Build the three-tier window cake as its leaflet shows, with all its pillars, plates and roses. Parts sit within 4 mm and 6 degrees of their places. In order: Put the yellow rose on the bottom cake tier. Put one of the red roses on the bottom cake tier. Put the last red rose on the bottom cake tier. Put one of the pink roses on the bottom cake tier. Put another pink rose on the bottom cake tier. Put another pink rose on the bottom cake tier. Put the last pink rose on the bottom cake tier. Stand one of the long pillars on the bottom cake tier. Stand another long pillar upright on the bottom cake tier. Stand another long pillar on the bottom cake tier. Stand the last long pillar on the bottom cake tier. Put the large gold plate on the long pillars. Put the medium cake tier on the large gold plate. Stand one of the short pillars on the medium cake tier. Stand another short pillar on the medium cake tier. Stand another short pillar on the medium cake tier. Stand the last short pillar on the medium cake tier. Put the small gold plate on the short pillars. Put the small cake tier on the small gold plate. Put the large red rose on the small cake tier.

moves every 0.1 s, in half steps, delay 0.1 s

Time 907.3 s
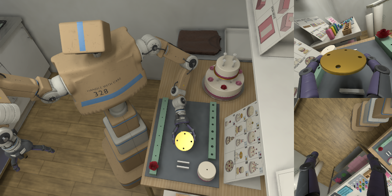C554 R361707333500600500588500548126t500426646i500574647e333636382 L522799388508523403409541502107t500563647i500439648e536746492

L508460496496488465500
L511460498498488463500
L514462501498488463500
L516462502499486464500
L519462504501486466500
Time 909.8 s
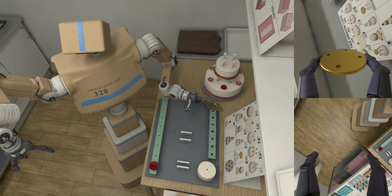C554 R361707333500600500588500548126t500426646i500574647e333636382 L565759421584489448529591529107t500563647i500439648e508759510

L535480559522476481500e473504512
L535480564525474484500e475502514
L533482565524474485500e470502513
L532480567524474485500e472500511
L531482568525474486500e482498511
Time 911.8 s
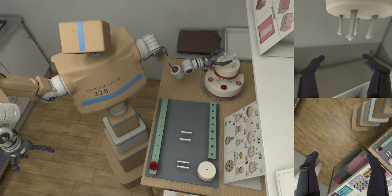C554 R361707333500600500588500548126t500426646i500574647e334636381 L595746501597491522479507598103t500561646i500441647e492753526

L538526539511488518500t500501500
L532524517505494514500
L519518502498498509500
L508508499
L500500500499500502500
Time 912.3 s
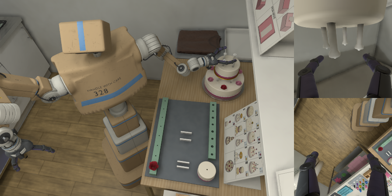C554 R361707333500600500588500548126t500426646i500574647e334636381 L603752506596500527473500596105t500562646i500440647e497753525

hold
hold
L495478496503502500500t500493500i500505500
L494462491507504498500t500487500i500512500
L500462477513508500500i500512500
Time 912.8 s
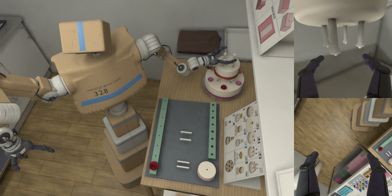C554 R361707333500600500588500548126t500426646i500574647e334636381 L602749505597499525475497597093t500555646i500445647e497752526

L506468462519514502500t500493500i500512500
L515476446522520504500t500496500i500512500e530478513
L524484435525524504500t500496500i500512500e540474513
L527490430526524505500t500494500i500512500
L527496430527524508500t500492500i500512500
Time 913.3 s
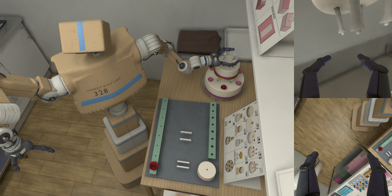C554 R361707333500600500588500548126t500426646i500574647e334636381 L607743489600499508492476597065t500545646i500463647e506747528

L527498430526526509500t500492500i500512500
L525500431526526509500t500489500i500512500
L523504432526524509500t500488500i500513500
L522506434526524509500t500488500i500513500
L519508434526524509500t500487500i500506500
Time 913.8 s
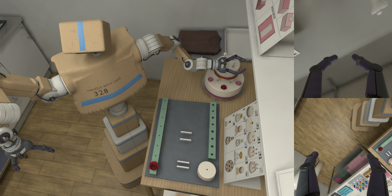C554 R361707333500600500588500548126t500426646i500574647e333636382 L615745467598509484518451585026t500526646i500484647e518739529

L517512438527524510500t500487500i500506500e550454500
L516514439528524509500t500496499i500503499e548452499
L516516442528524509500t500496498i500511496
L514516445527524510500t500495500i500502500
L510516450527524510500t500494499i500507498
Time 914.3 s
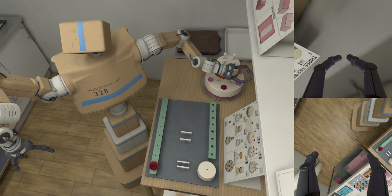C554 R361707333500600500588500548126t500426646i500574647e334636382 L620750452593521469537435566007t500516645i500491645e530728527

L508518453526524509500t500488495i500514493
L508522459527524510500t500499500i500497501
L506522465527522510500t500502502
L506520469527522510500
L503520472529524512500t500501501
